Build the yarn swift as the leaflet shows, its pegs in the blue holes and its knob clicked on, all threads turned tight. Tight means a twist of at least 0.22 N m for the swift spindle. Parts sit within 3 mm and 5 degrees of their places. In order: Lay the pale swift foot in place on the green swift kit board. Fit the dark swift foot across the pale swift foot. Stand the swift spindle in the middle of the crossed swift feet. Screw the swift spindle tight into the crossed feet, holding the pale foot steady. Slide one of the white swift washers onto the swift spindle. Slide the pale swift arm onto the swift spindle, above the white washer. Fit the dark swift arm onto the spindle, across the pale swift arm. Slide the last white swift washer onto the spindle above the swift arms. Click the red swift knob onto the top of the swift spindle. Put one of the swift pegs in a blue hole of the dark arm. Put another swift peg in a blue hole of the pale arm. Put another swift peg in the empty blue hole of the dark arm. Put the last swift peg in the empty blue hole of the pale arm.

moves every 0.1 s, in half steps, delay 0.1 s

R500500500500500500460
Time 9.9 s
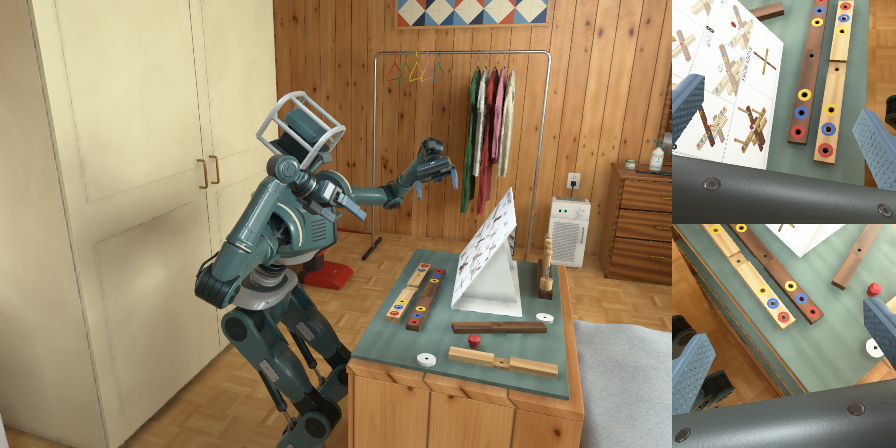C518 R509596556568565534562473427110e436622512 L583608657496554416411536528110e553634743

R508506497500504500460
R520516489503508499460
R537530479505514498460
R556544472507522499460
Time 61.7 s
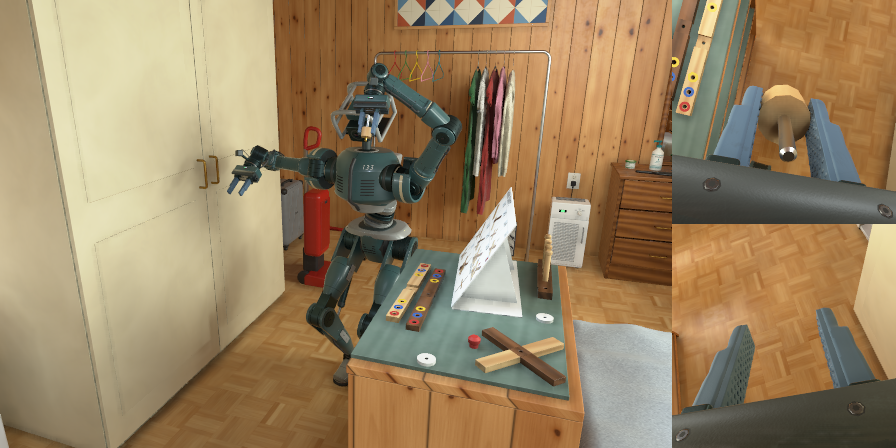C518 R393630740464558427410500544047e410620848 L523561664483582445405500530032e591562692

B555467551
B556466552
B556465553
B557465554
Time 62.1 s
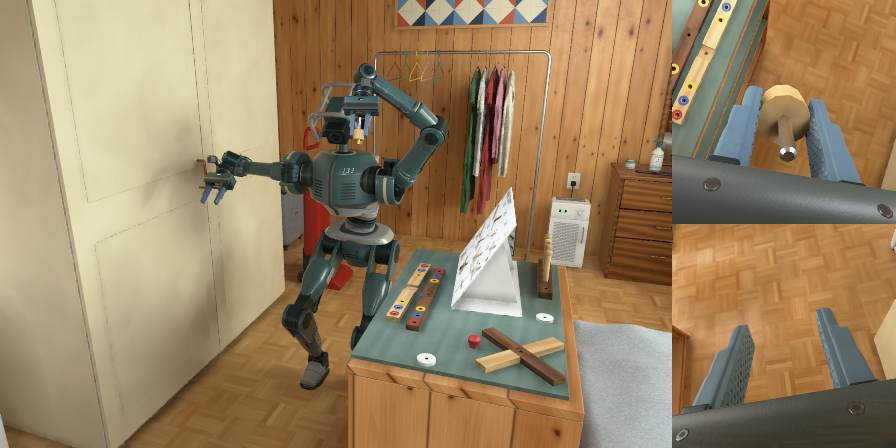C518 R377630705476558422404500529047e376620814 L517561650492582443401500514032e579562689

B559464555
B560464555
B560464555
B560463557
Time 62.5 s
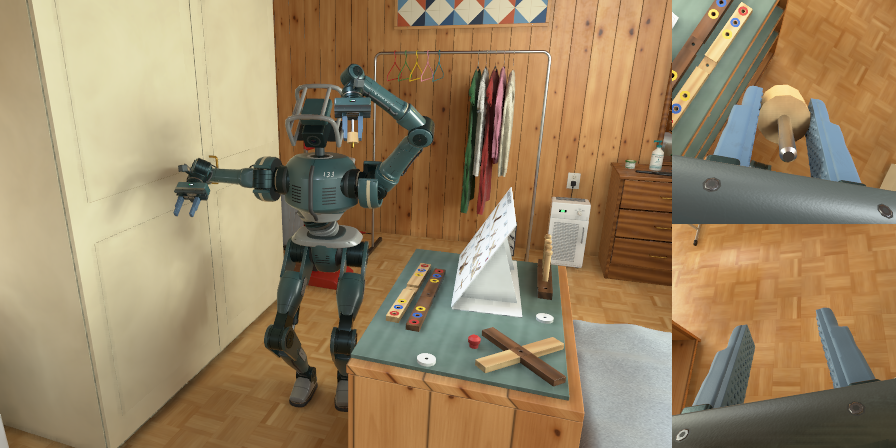C518 R365630660491558419401500511047e346620772 L513561633503582443400500495032e568562683

B560463557
B561463557
B561463556
B561463557
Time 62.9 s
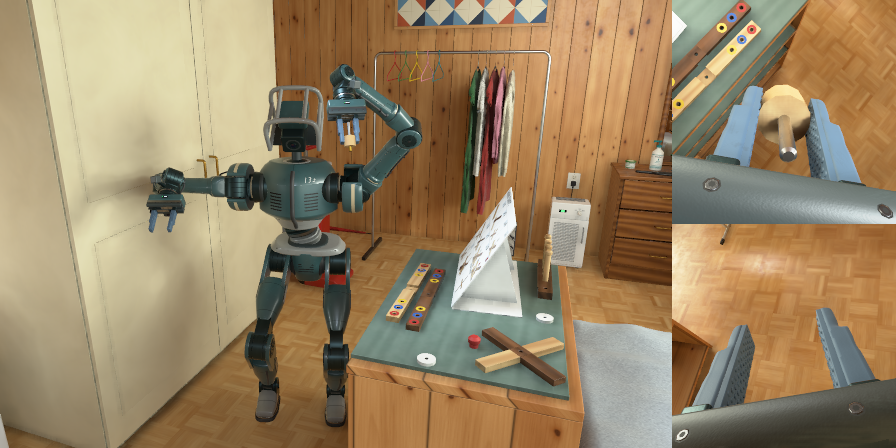C518 R361630617506558419400500493047e323620725 L512561617513582444402500478032e557562676

B561464557
B561464556
B560463556
B559463556
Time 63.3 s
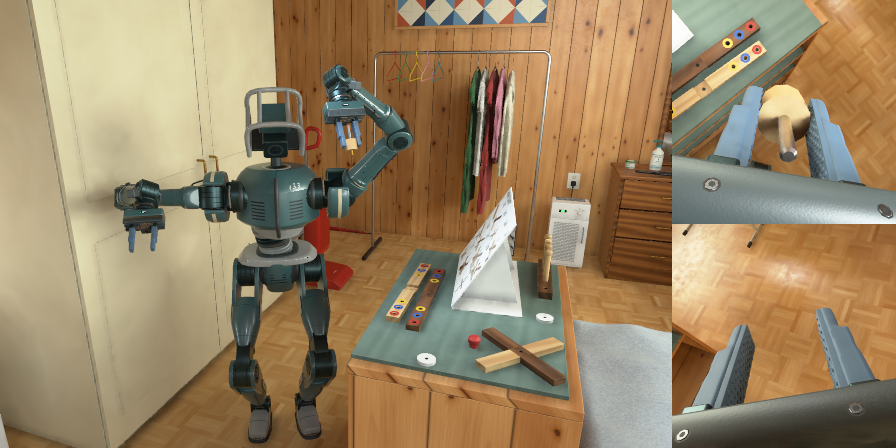C518 R364630580518558420402500478047e309620674 L513561603521582447407500463032e548562667

B559464555
B558465554
B556466552
B555466552
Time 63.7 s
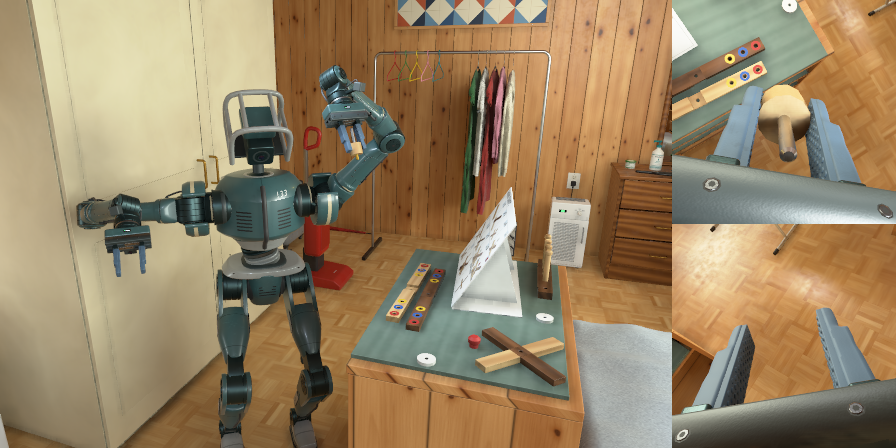C518 R376630536532558425408500460047e304620624 L518561586531582452416500446032e541562657

B554467550
B553468549
B551469548
B549470546
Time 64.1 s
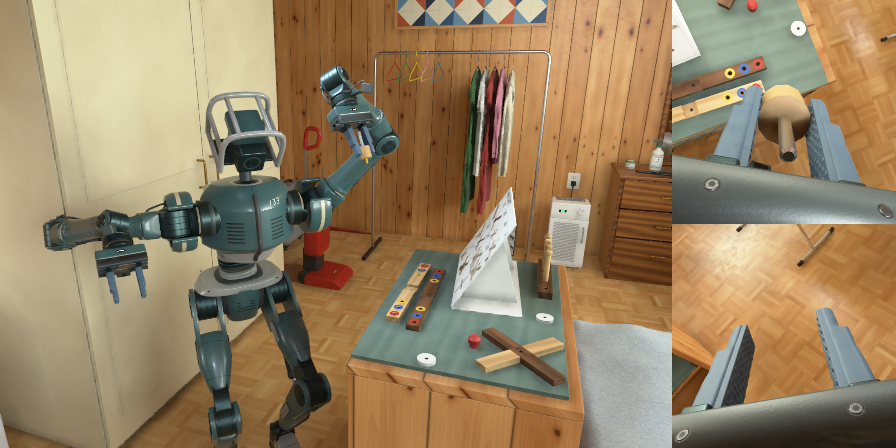C518 R389630506542558430415500448047e307620579 L523561574537582456423500436032e536562647

B547470544
B545471542
B543473541
B541474539
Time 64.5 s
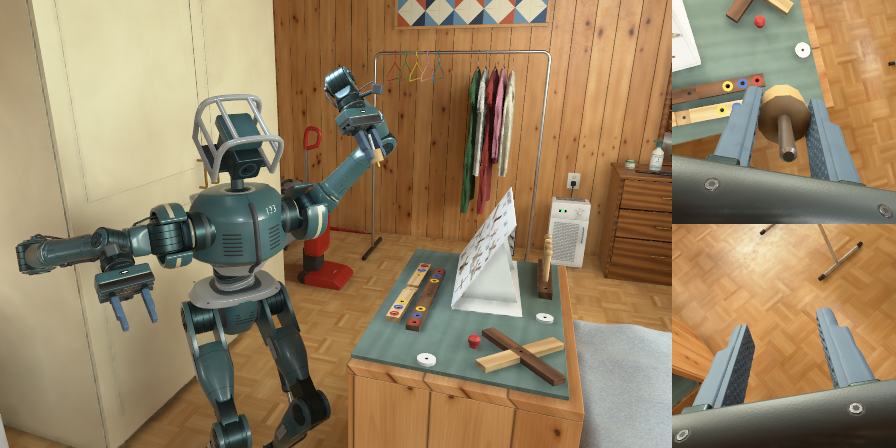C518 R408630475552558437423500436047e315620539 L530561563543582462434500425032e532562637

B539476537
B537477535
B534478532
B532479530
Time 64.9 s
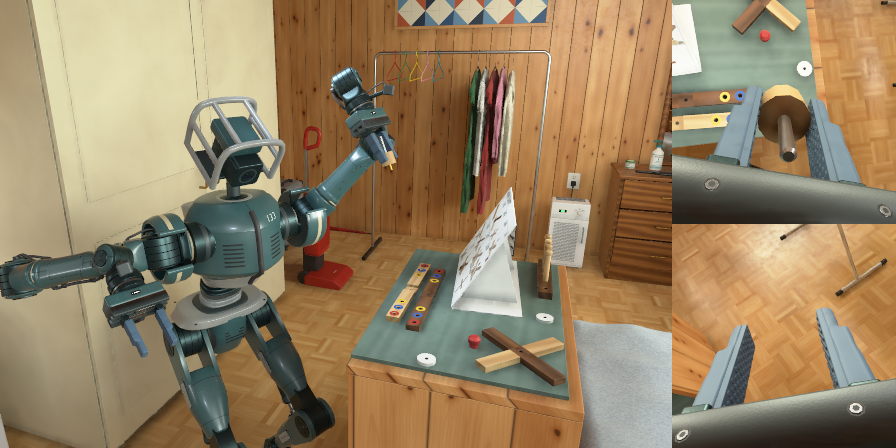C518 R425630454559558443431500428047e325620509 L537561555547582467443500418032e531562629

B530481528
B527483526
B524484523
B522486521
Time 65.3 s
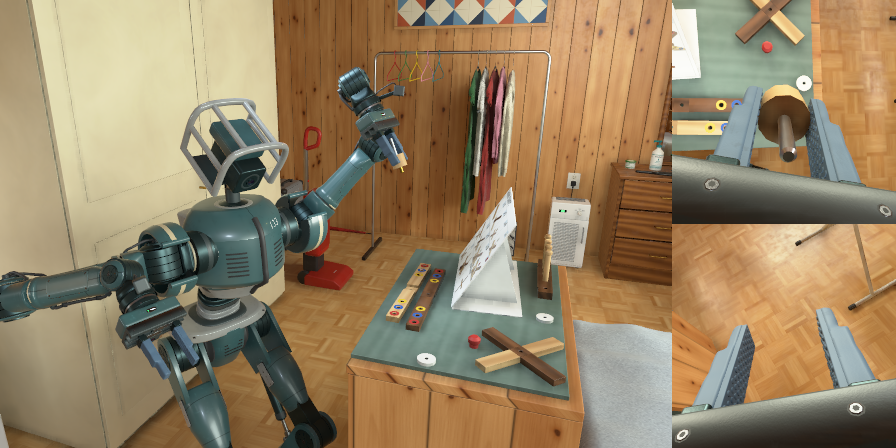C518 R439630440563558448437500423047e335620486 L542561550550582471449500414032e530562623

B519488518
B516489515
B513491512
B510493510
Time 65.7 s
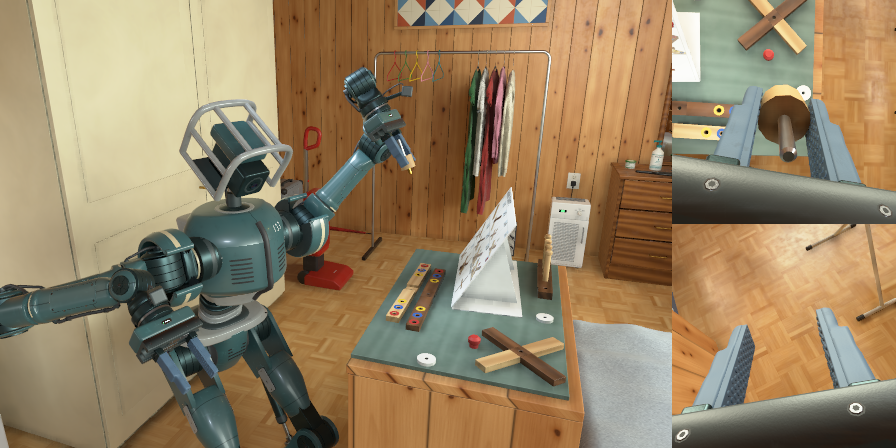C518 R448630432565558451441500420047e341620473 L545561547551582474454500411032e530562620

B507495507
B505497505
hold
hold
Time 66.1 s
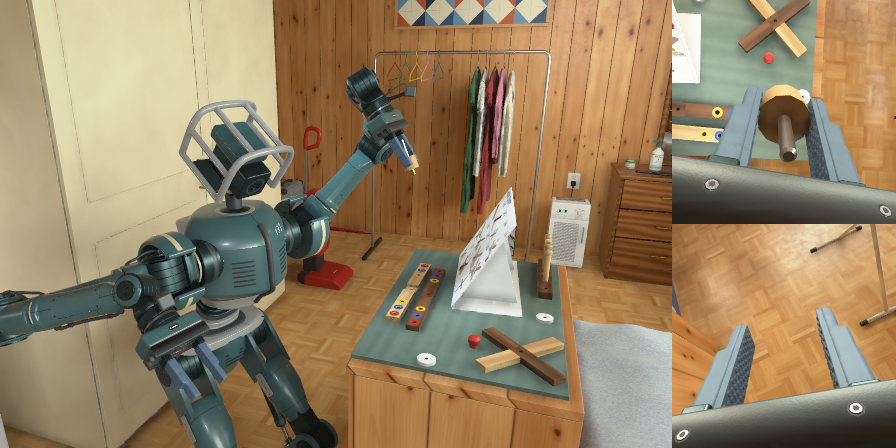C518 R451630430566558452442500419047e344620469 L547561546551582474455500411032e530562619

hold
hold
hold
hold
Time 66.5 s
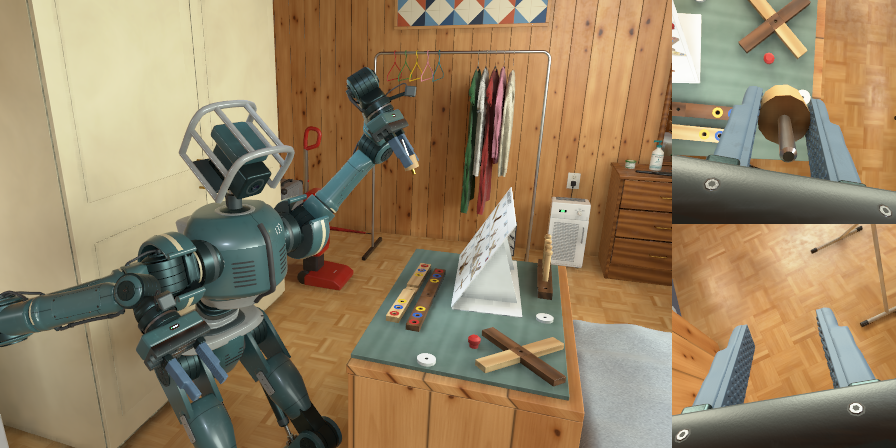C518 R451630430566558452442500419047e344620470 L547561546551582474455500411032e530562619

hold
R514504508500496500503 L508512497
R530510515500492500500 L519526491501500503500
R552516527500488500500 L534544486504498506500
R569520536501484498500 L543560481503498508500
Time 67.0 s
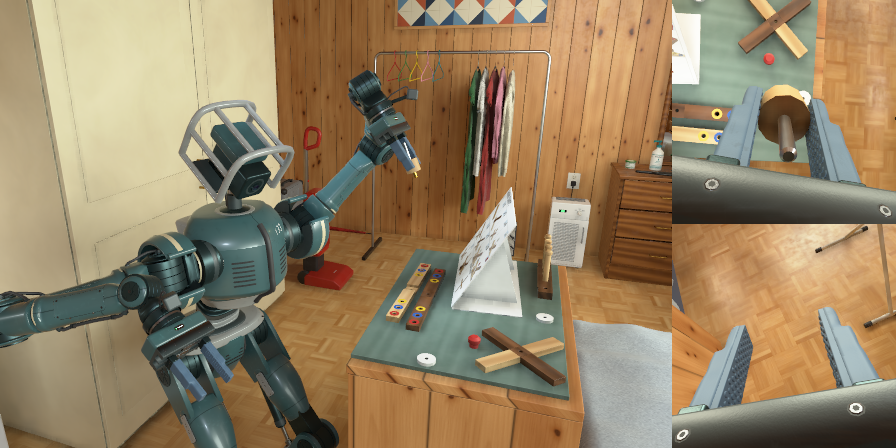C518 R455631433568558455445500416050e347619466 L549565545550583475455500411032e533564618

R583526544499482497500 L551572476503498508500
R589526547498480499500 L557576474502498510500
R592526548500478500500 L557580474504496511500
R592526548500478500500 L557580474505496509500
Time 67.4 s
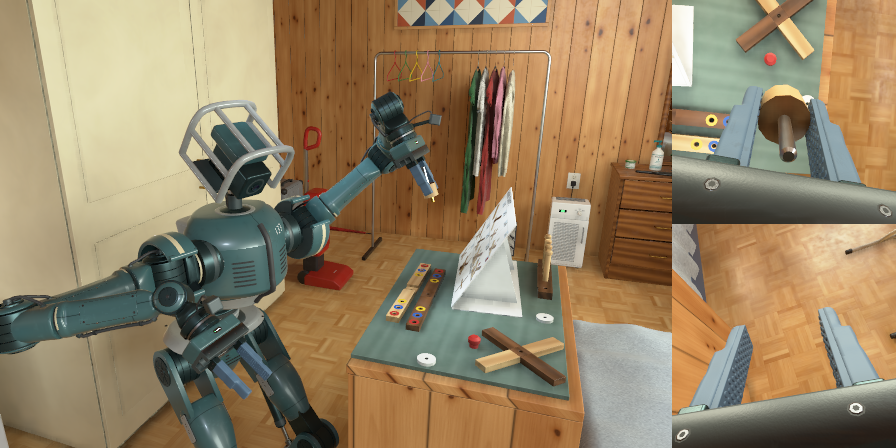C518 R474637443574557465458500409050e361616454 L561581540545587478457500410032e540572616

R592524550499480497500 L557580474503498508500
R590524549499480497500e587494459 L559580475502498510500e520528485
R590524549500480500500e589490464 L559578475504496511500
R592520550500478500500e593496470 L557578474505498509500
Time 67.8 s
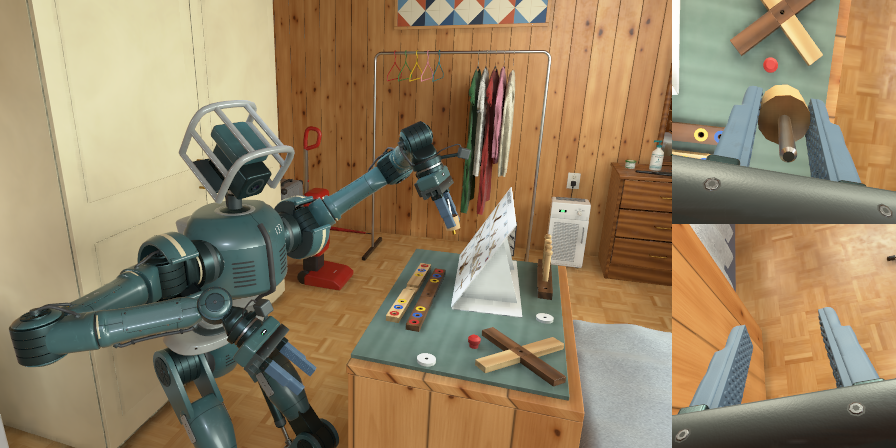C518 R497643455580556479475500403050e381615445 L576601534538591483460499408032e544579613

R591522552500478500500 L557580474503498508500
R591522552500480500500 L557580474503496508500
R592520550501480498500 L557578474503496508500
R590520549501478498500 L557578474504498511500
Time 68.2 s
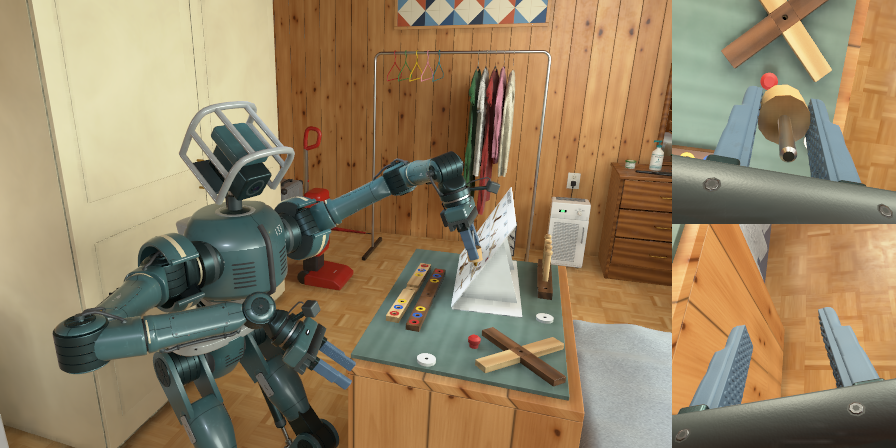C518 R514647466582557491488500401050e403617442 L587617529533593486462500408032e548586605

R590520549498478499500e591506506 L557578474504498511500
R592520550498480499500e592502509 L557580474503498508500
R590518549501480498500e593502516 L557580474503498508500
R590520549500480500500 L557578474503496508500
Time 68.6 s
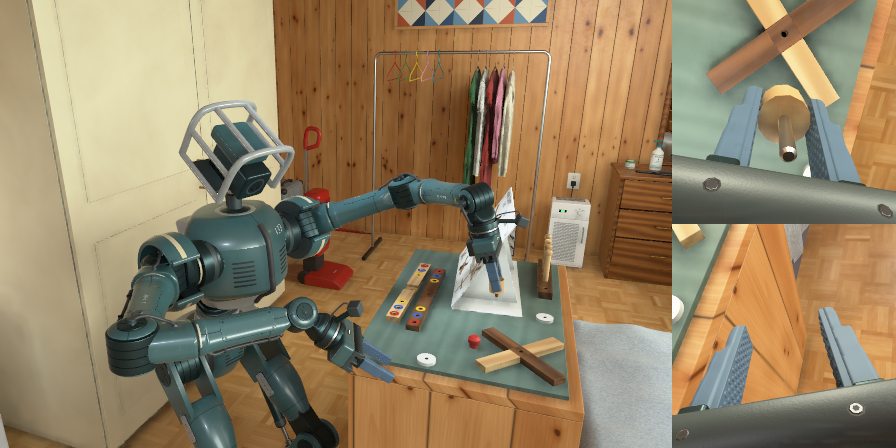C518 R537652479583556505506500400050e423618444 L601637523525596490463500407032e551594593

R588518549498480499500 L552574475503496508500
R586516548500480500500 L547568477504498506500
R586514548500480500500e583498540 L533560484503500503500
R588514549501480498500e586498548 L520552489501500503500
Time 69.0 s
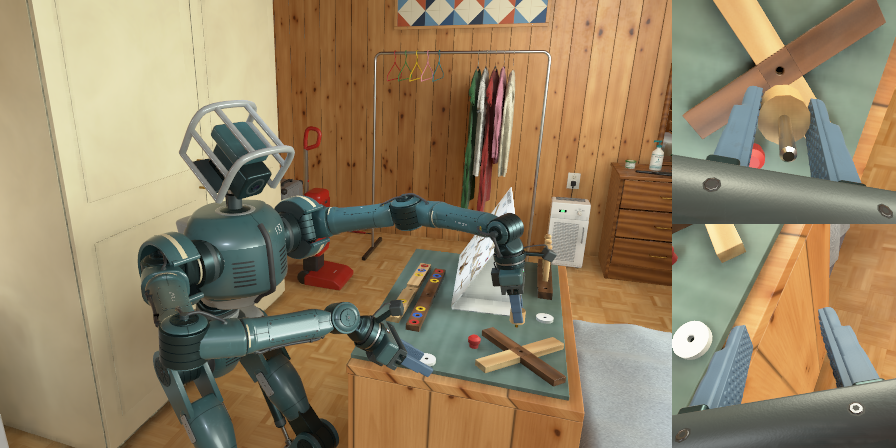C518 R556656490581556518522500402050e443619452 L611653519519598493465500406032e548605577

R590512549501480498500e583510555 L511542496
R591512548498480499500 L503532497e501516498
R585510545498482499500 L500518500e505498504
R572508540500484500500 Le503496503
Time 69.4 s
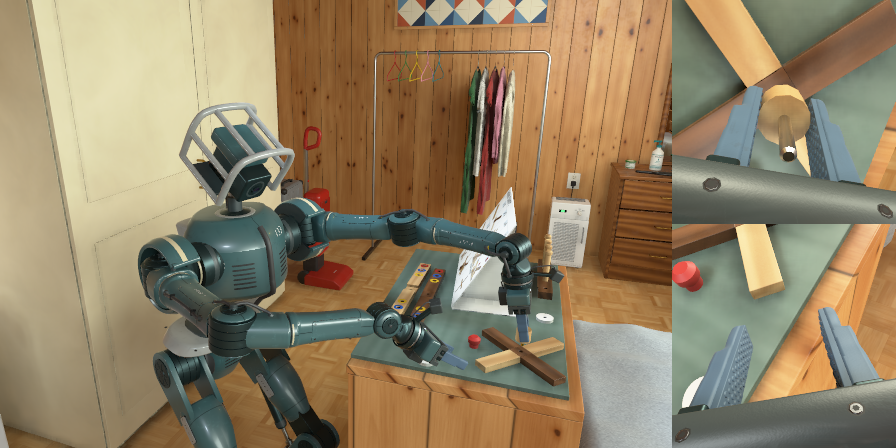C518 R574659500578556528534500406050e461622467 L612660518519598493465500406032e548608574

R552510531500488500500
R535504519500492500500
R518500508
hold
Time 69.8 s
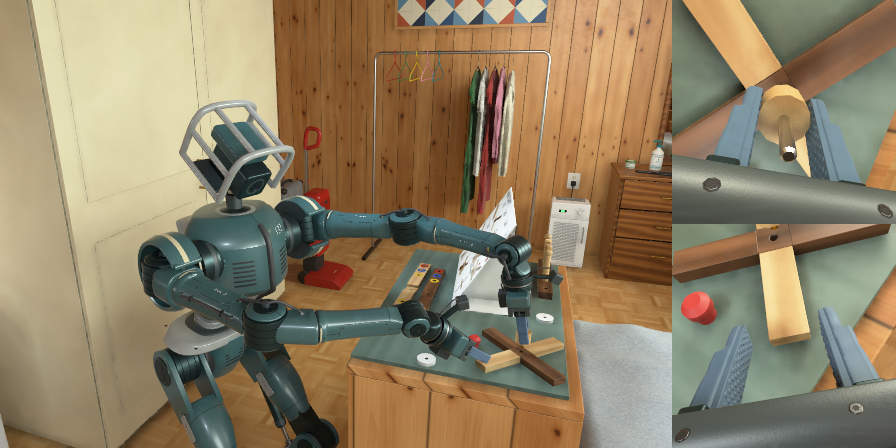C518 R584660506575557535542500409050e469626478 L612660518519598493465500406032e548609575

hold
hold
hold
R509506504
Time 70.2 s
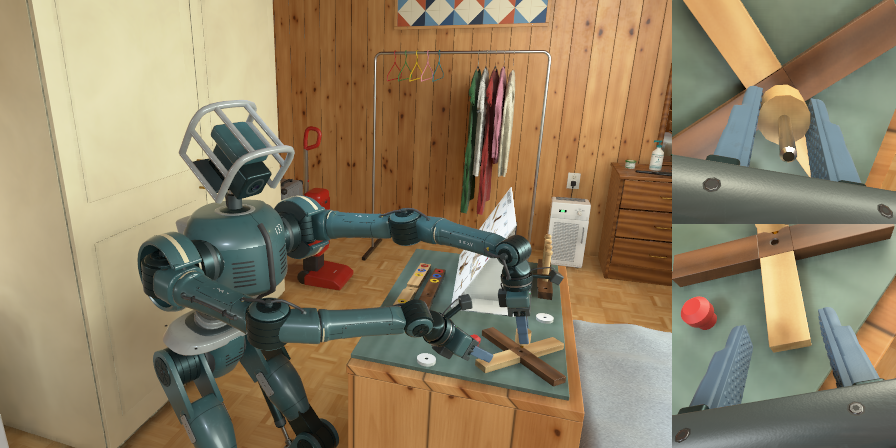C518 R584660506575556535542500409050e469626478 L612660518519598493465500406032e548608575

R518514508
R525520513
R525522513501502498500
R518522510
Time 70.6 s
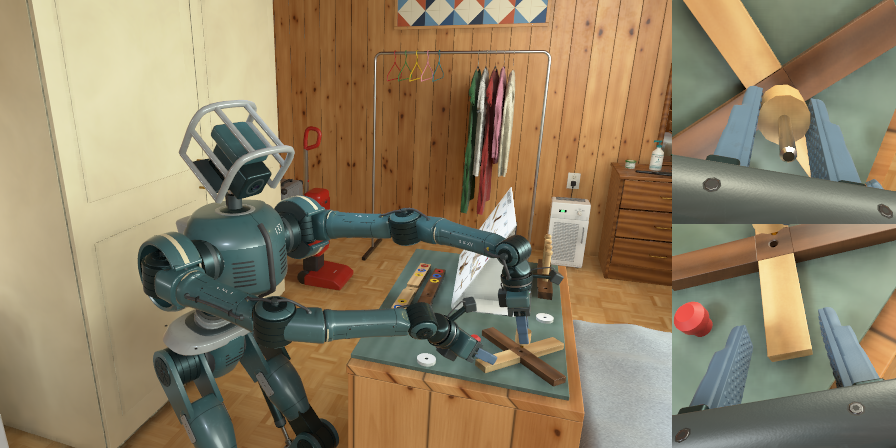C518 R588664508575556535542501409050e473629486 L612660518519598493465500406032e548608575

R509522504
R504518500
R502516501
R500510500
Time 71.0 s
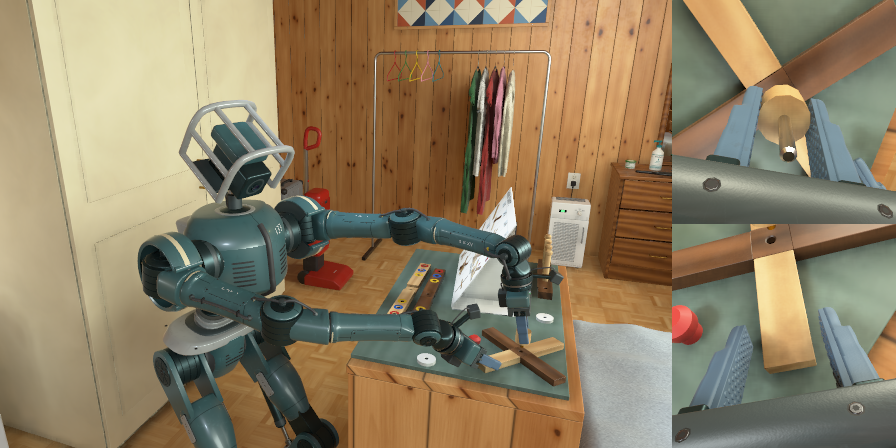C518 R590668509576556534541500409050e474631489 L612660518519598493465500406032e548608575

hold
hold
R500500500
R500500500498500499460
R500500500498500499460
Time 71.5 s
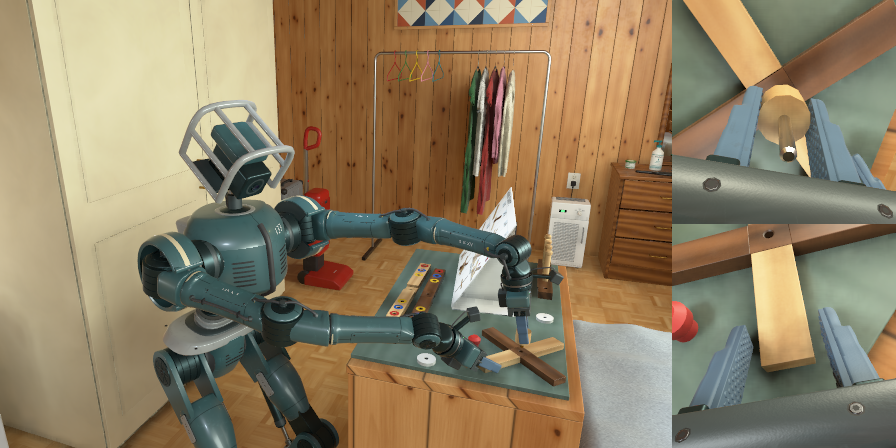C518 R590669509576556534541500409047e474632489 L612660518519598493465500406032e548608575

R500500500500500500460
R500500500500500500462
hold
hold
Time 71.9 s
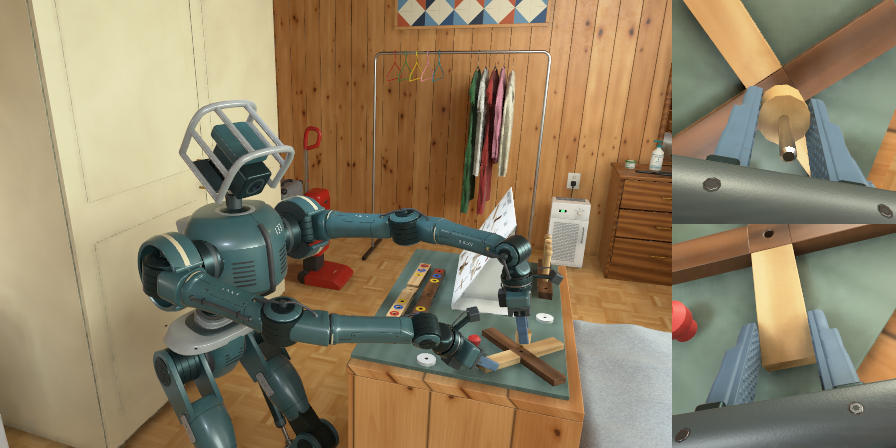C518 R590669509576556534541500409035e474631489 L612660518519598493465500406032e548608575

hold
hold
L503508503501498498500
L502514505
L500516504
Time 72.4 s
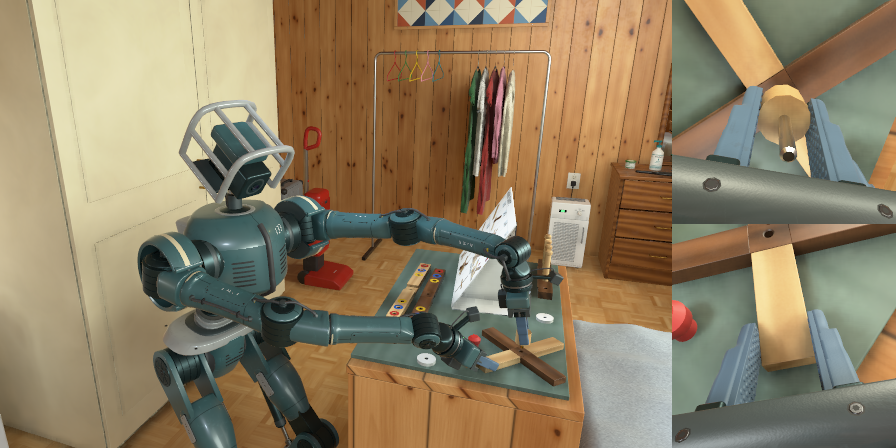C518 R590669509576556534541500409035e474631489 L612662519520598494466501406032e548609576

L499514502
L502512501
L500510500
hold
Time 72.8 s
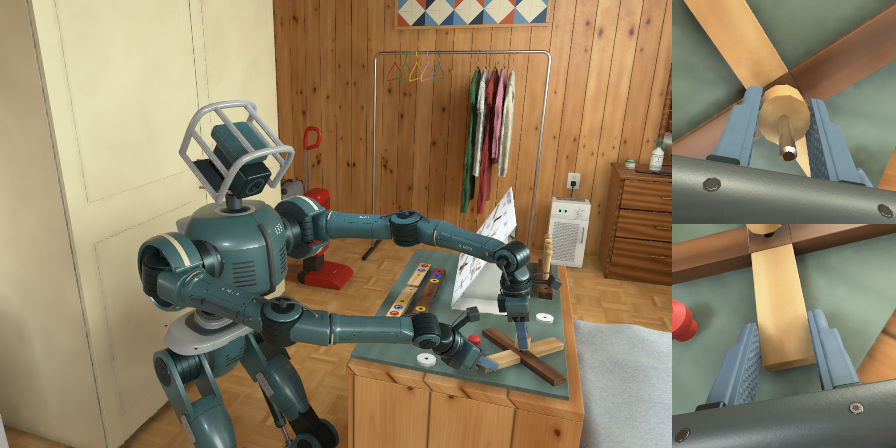C518 R590669509576556534541500409035e474631489 L612664519520598494466501406032e549610576

hold
hold
L500504500
L500508500
hold
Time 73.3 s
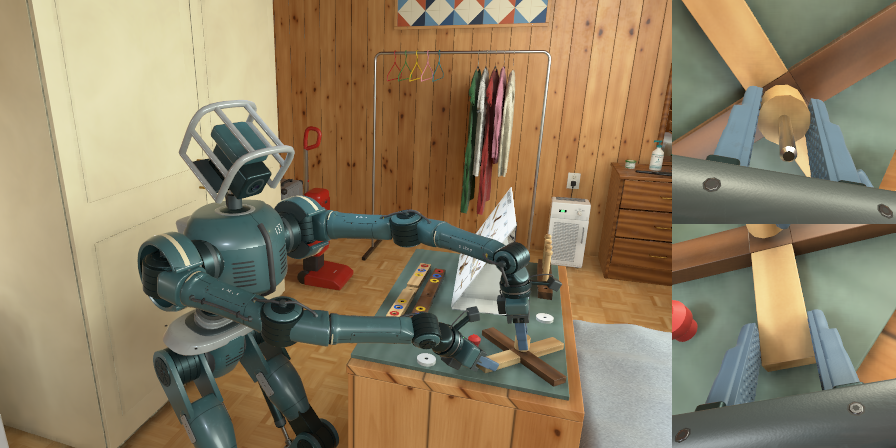C518 R590669509576556534541500409035e474631489 L612665519520598494466501406032e549611577

L501502498
hold
hold
L500500500501500498512
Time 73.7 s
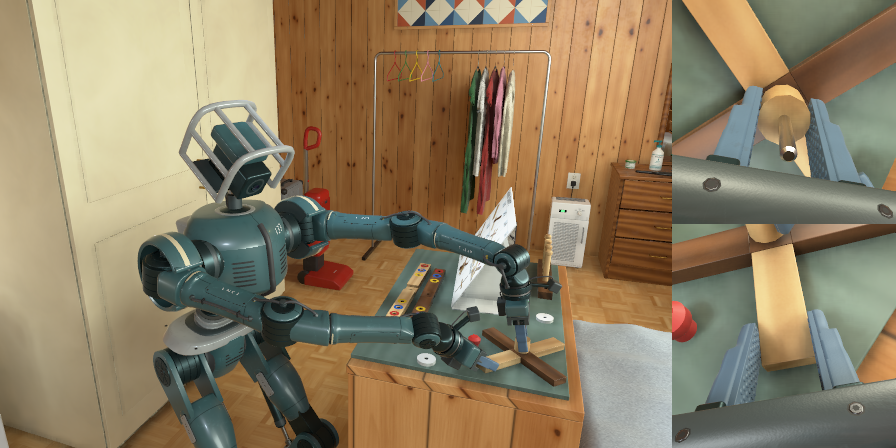C518 R590669509576556533541500409035e474631489 L612666519520598493466501406032e549611576

hold
hold
hold
hold
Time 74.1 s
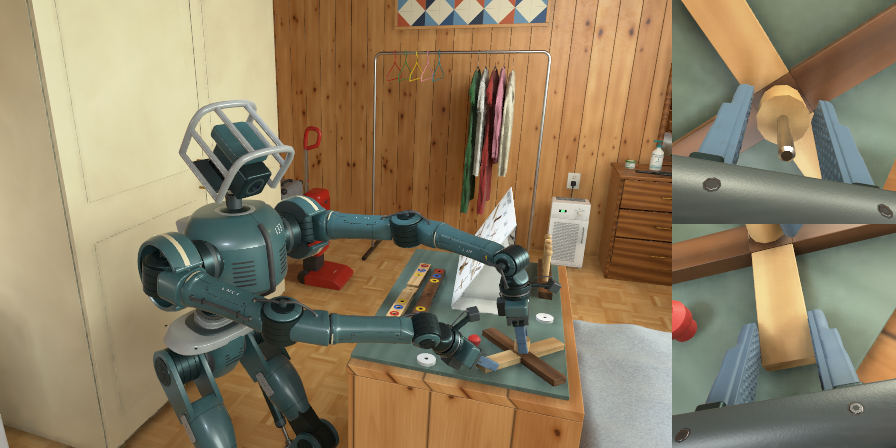C518 R590669509576556534541499409035e474631489 L612666519520598494466501406044e549611577

L500500500501500503500
L500500500501500507500
L498500499503500512500
L497500501504500511500e457520423
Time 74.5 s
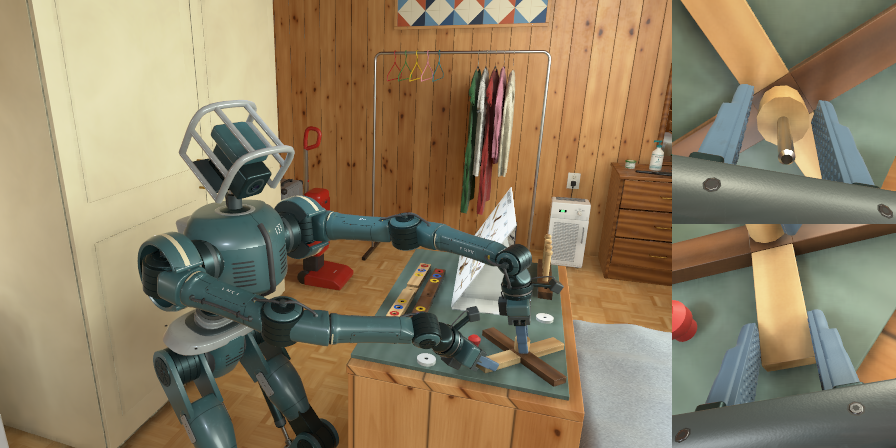C518 R590669509576556534541499409035e474631489 L613666519515599495466500406044e545613569

L496502500e469514450
Le486506481
hold
hold
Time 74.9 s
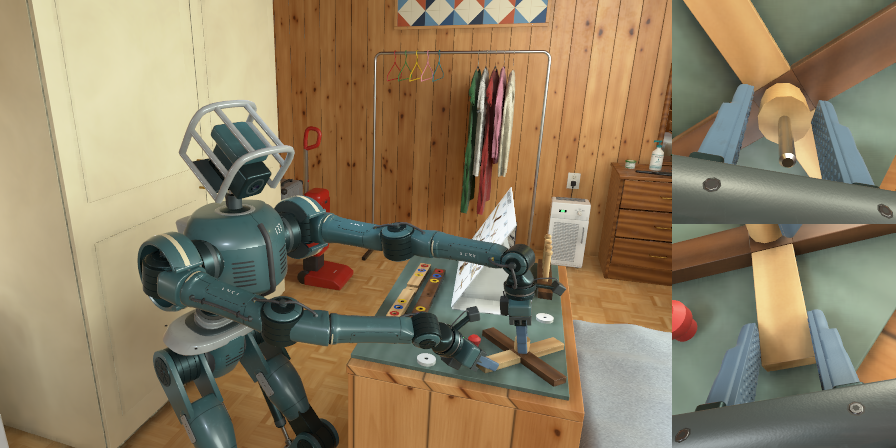C518 R590669509576556534541499409035e474631489 L612666519513599496466500406044e541614562

L498500499500500500460
L500500500500500500460
L500500500500500500460
L500500500500500500464
hold
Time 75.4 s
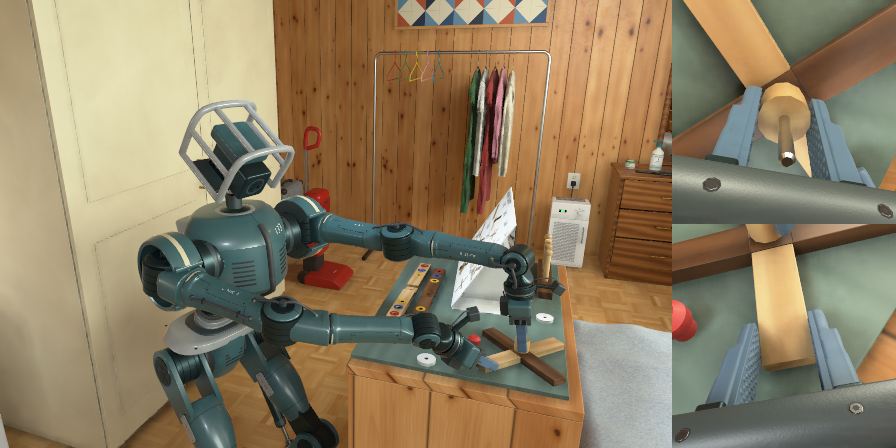C518 R590669509576556534541499409035e474631489 L612666519513599496466500406032e541615562

L500500500503518499500e515494522
L500500500508546497500
R500500500500500500500 L499500502510564498500
L499500502513578495500
